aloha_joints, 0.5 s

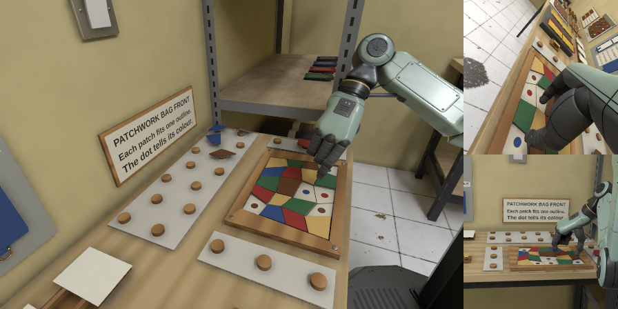R joints 38 -10 130 39 -107 -81, 390 -85 41, 16 -11 -98, 57 82 0, 36, tips 20 18 149, 19 94 150, 8 53 89, -13 48 79. Torso joints 690. Base. Camera 606 403 384, 2 -85 -53, -100 1 -4
[0.665, -0.182, 2.273, 0.688, -1.861, -1.407, 0.32, 0.020, 0.018, 0.149, 0.019, 0.094, 0.150, 0.008, 0.053, 0.089, -0.013, 0.048, 0.079, 0.690, 0.000, 0.000, 0.000]

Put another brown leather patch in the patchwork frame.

[0.598, -0.085, 2.240, 0.355, -1.631, -0.977, 0.29, 0.020, 0.020, 0.149, 0.020, 0.091, 0.150, 0.008, 0.053, 0.090, -0.013, 0.049, 0.080, 0.690, 0.000, 0.000, 0.000]
